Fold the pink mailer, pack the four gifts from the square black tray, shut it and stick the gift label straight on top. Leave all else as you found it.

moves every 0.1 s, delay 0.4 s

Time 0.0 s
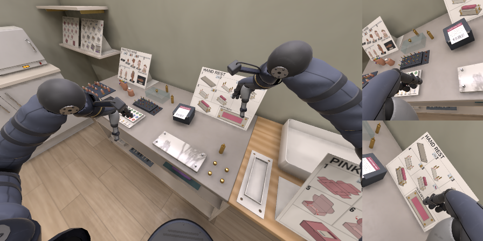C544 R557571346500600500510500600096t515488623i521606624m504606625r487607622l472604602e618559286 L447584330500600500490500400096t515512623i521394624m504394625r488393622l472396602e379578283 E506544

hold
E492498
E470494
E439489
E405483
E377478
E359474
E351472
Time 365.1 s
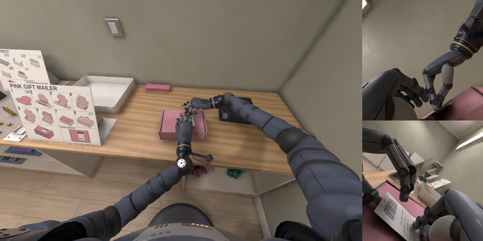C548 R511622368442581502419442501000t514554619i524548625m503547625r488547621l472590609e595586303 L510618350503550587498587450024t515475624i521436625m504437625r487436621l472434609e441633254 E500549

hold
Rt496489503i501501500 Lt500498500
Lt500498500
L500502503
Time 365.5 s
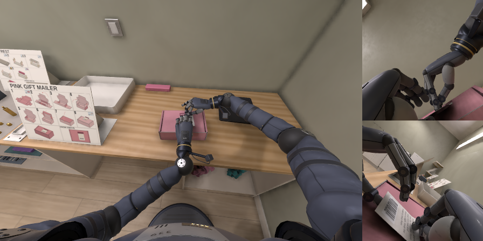C548 R510622368442581502419442501000t514553618i524547625m503547625r488547621l472590609e595586303 L510617350503550587498587450023t515474624i521436625m504436625r487436621l472434609e441633254 E500549

Ri502502501
Rt495490503
hold
Rt495489503
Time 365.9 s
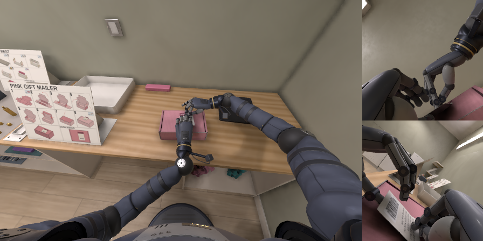C548 R510622368442581502419442501000t514552618i525546624m503547625r488547621l472590609e595586303 L510617350503550587498587450020t515472624i521436625m504436625r487436621l472434609e441633254 E500549

hold
L500501500
Rt494490503 L500501497
Ri502502501 L500501494t499500500
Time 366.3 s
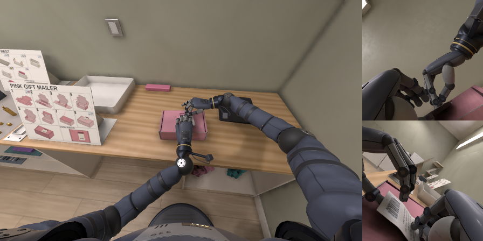C548 R510622369442581502419442501000t514551617i526547625m503547625r488547621l472590609e595586303 L510617350503550587498587450020t515471624i521436625m504436625r487436621l472434609e441633254 E500549

L500501491
L500500487
R501510500 L500498483
L500496484498500500500
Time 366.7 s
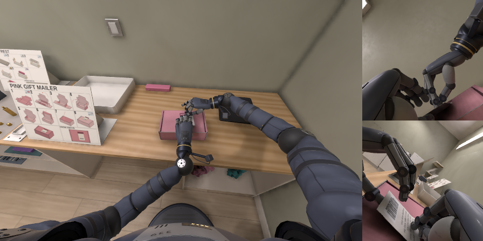C549 R510622368442581502419442501000t514550617i526547625m503547625r488547621l472590609e595586303 L510618350503550587498587450020t515471625i521436625m504436625r487436621l472434609e441633253 E500549

L500496489496500501500t500499500
L500492496491500501500
Ri499500500 L500487499486499500500e515500502
L500489500488500500500
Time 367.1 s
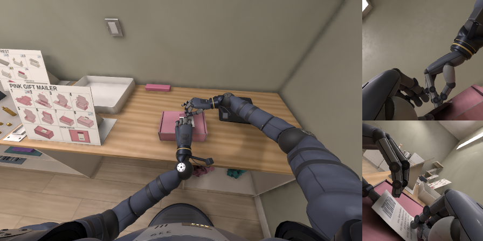C548 R511622368442582502418442501000t514550617i527548625m503547625r488547621l472590609e595586303 L509617344503550587498587450020t514471624i521436625m504436625r487436621l472434609e440634249 E500549

L500496500
L500500501498500500500
Ri500499500
hold
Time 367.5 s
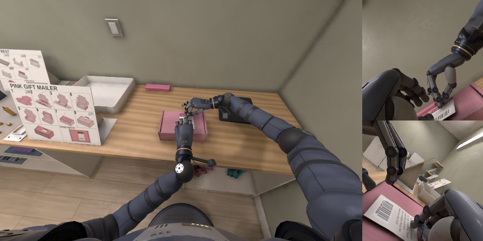C548 R511622368442581502419442501000t514549617i527549625m503547625r488547621l472590609e595586303 L509613341502562579498579438019t515470624i521437625m504436625r487436621l472434609e444634249 E500549

Lt500498500i500501500m500501500r500501500l500502500
L501501507496503501500t500495500i500505500m500504500r500504500l500505500
L503502513491506501500t500495500
L504502518488509501500t500495500i500505500m500504500r500504500l501505500e495495528
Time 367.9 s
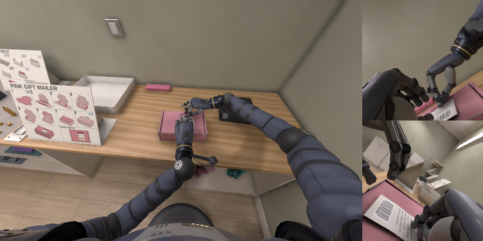C548 R511622368442581502419442501000t514549617i527549625m503547625r488547621l472590609e595586303 L509613341502564577498577436019t515470624i521437625m504436625r487436621l472434609e445634249 E500549

L504503520487510501500t500495500i500505500m500504500r500504500l501505500e488491539
Rt495492503 L503504520490508501500t500495500i500505500m500504500r500504500l500505500e489490534
Rm500499500 L502507519494504501500t500495500i500505500m500505500r500504500l500505500e495493520
L501512516t500495500i500505500m500505500r500504500l500505500e497496508
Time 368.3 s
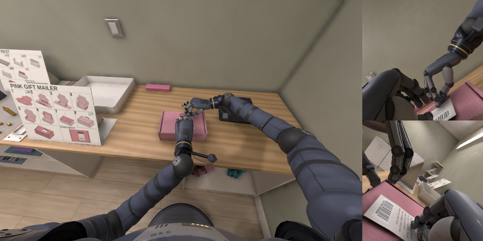C548 R510622368442581502419442501000t514549617i526548625m503547625r488547621l472590609e595586303 L510613344506571571493571430010t515466625i521441625m504440625r487440621l472439609e444633256 E500549

L501517514499501500500m500505500r500504500l500503500
Rm501499500 L500518510t500497499i500502499m500500499r500504500
L500515506t502485495i499508497m500502499
L500510502t503473487i499516493m500506497
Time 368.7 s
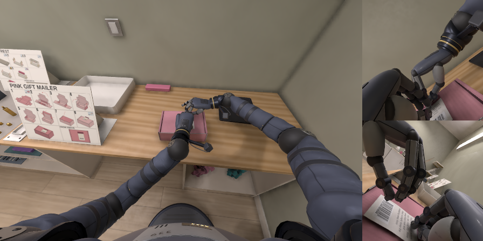C548 R511622368442581502419442501000t514549618i526548625m503547625r488547621l472590609e595586303 L512616351511579561485562423000t515460625i521446626m504445625r487444621l472445609e441630265 E500549

L500508501t505465480i498522490m501510496
Rm500499500 L500505498t504475487i496517493m501507497
L499502494t502490495i496506498m500504498r500504500l500504500
L499501491t500499499i498502499m500502499
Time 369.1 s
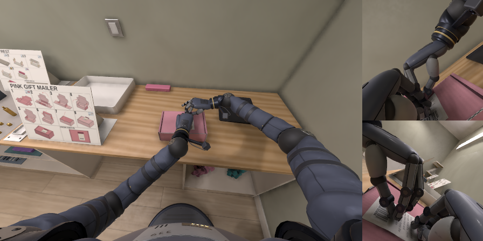C548 R511622368442582502418442501000t515548618i526548625m504548625r488547621l472590609e595586303 L512622354512579560485562423000t514455624i521447626m504447625r487449621l472447609e440630265 E500549

L500502490t499506502i497499500m499501500
L500502492
L500502496t500504501i499500500
R500508500 L500503499t500504500i501500500
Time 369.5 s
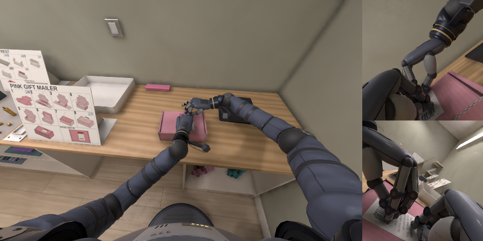C548 R511622368442581502419442501000t515548618i526548625m504548624r488547621l472590609e595586303 L512623352512579561485562423000t515446620i525453625m504447625r487450621l472448609e440631263 E500549

R500506500 L500503500t499504500m500499500
R500505498 Li501499500
R500505495t494493502
R500505490 Lt498504501i501498501m500499501
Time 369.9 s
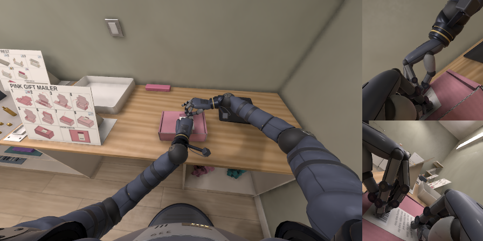C548 R511622368442582502418442501000t515548618i526548625m504548624r488547621l472590609e595586303 L512623349512579561485562423000t513449621i523451625m503448625r487453621l472451609e439632260 E500549

R500505486
R500505486
R500505488 Li501498501
R501502493 L500501501t497505501
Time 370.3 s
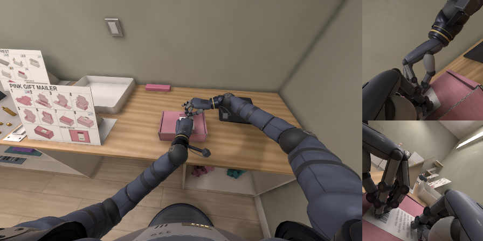C549 R511622367443582502418442501000t514548618i526548625m504548625r488547621l472590609e597586301 L512623348512579561485562423000t513450620i524452625m503448625r487453621l472451609e439632259 E500549

R501499497 L500497501i501498501
R500493499 L501492500i501498501
R500486500 L501486498t497505500r500498500l500499500
R500480501i500503500m500502500r500504500 L500481494i501497501r500496500l500496500
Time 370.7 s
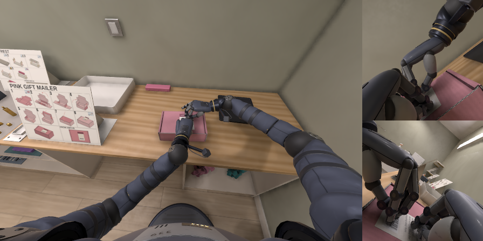C549 R510622362443582502418443501000t514547618i526548625m504547625r488547621l472590609e600586299 L512623348512579561485562423000t514450620i524451625m503448625r487453621l472451609e439632259 E500549

R500478502e503488504 L499479491e503499506
R500484502e502490503 L500485493e502499505
Re501495502 L500494497
Ri501503500
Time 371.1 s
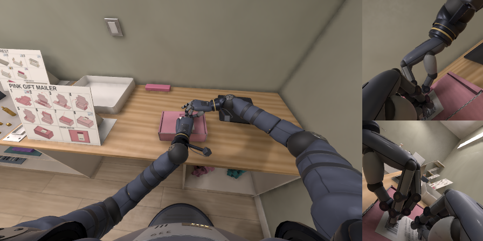C549 R511618361443582501418443502000t514547618i526548625m504547625r488547621l472590609e601584299 L512619347512579560485561423000t514451619i525451625m503449625r487452621l472450609e441631260 E500549

Lt498500500i499502499
R500500500 Lt499490496i498507497m500503498
Lt499489496i498508497m500504498
Ri502503501 Lt499495499i498503499m500503499
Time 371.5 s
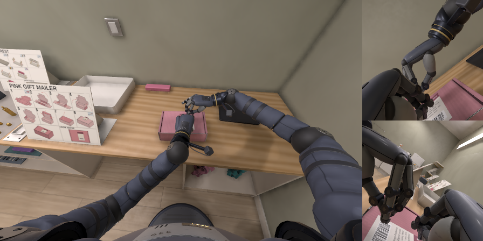C549 R511613362443582501418443502000t514547618i525548625m504547624r488550621l472590609e602581300 L512614345512579560485561423000t512454619i526448626m503447626r487449621l472447609e441631262 E500549

R499501501 L500499499t498504502i499497502m501502500
Lt498504501
Lm501502499
Li499500500
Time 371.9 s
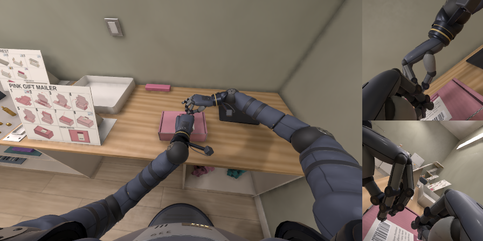C549 R511613362443582501418443502000t514547618i526549625m504547624r488550621l472590609e602581300 L512614345512579560485561423000t511451619i524454624m502446626r487449621l472447609e441631262 E500549

Ri500501500 Lt499501501
R506498498500503499500t494492503m500503501r500501500 L494499500498500500500t499502501i500499500m500500499l500499500e492497505
R523492491498513495500t494485504i501508502m499509502r499508501l500498501 L475495500493502502500t499510502i501492502m499494500r500492501l499492501e469489521
R539486485497523491500t494474504i502520504m499517503r498519501l500491501 L457490499488504503500t499523503i501481503m499486501r500485501l499486501e453482528
R548481481496529490500t494470503i502527503m499528503r499522501l501487500 L446487498485504504500t499527501i502474502m500484500r500481501l501482500e452481523
